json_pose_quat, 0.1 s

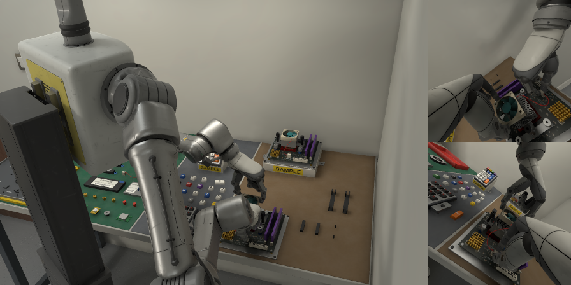R 303 -269 41, 9 3 -100, 88 47 9, 0, tips 17 41 134, 18 59 135, 7 48 68, -11 47 60. L 391 -204 94, 1 -2 -100, -47 88 -2, 35, tips 13 -14 134, 16 -83 135, 7 -48 68, -11 -47 60. Base. Camera -307 -903 880, 54 67 -51, 75 -66 -7
{"right": {"position": [0.303, -0.269, 0.041], "rotation": [0.029, 0.511, 0.858, 0.037], "gripper": 0.000, "thumb": [0.017, 0.041, 0.134], "index": [0.018, 0.059, 0.135], "middle": [0.007, 0.048, 0.068], "ring": [-0.011, 0.047, 0.060]}, "left": {"position": [0.391, -0.204, 0.094], "rotation": [0.002, -0.240, 0.971, -0.011], "gripper": 0.035, "thumb": [0.013, -0.014, 0.134], "index": [0.016, -0.083, 0.135], "middle": [0.007, -0.048, 0.068], "ring": [-0.011, -0.047, 0.060]}, "base": [0.000, 0.000, 0.000]}

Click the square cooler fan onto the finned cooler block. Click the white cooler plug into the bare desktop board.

{"right": {"position": [0.303, -0.270, 0.037], "rotation": [0.029, 0.509, 0.860, 0.038], "gripper": 0.001, "thumb": [0.022, 0.060, 0.126], "index": [0.021, 0.041, 0.127]}, "left": {"gripper": 0.020, "thumb": [0.014, -0.036, 0.131], "index": [0.019, -0.063, 0.131], "ring": [-0.012, -0.046, 0.060]}}
